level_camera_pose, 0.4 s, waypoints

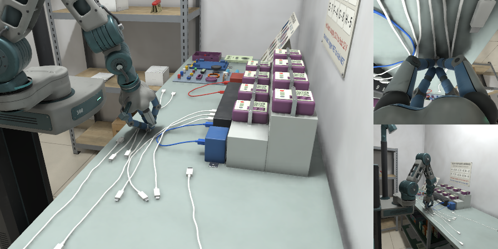R -127 447 948, 21 90 38, -53 -22 82, 9, tips 0 -16 158, 17 0 157, 0 12 158, -11 0 158. Base. Camera 1276, 0 44 90, 100 1 0
R468612487521590538447478582009t500500500i500500500m500500500r500500500 B500500500

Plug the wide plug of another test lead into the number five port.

R468612487521590538447478582000t500507496i489500495m500488493r512500493
